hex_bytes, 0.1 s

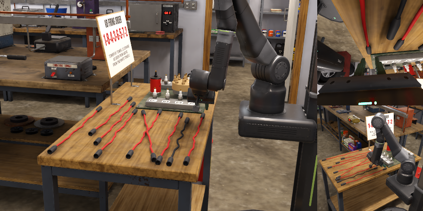R 198 518 1644, 16 70 69, -98 0 22, 28. Base. Camera 576, 0 30 95, 100 -2 0

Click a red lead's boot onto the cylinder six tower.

8337EC896800800800BE8800800800
